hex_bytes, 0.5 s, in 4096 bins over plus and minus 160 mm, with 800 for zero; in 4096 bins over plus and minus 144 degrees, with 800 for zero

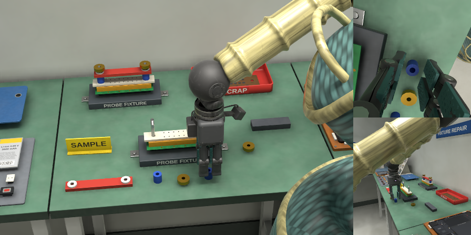R 49 919 1016, 0 100 0, 9 0 -100, 31. Camera 963, -2 61 79, 100 3 0

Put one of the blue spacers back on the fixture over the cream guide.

7FA8028E8800800800B99
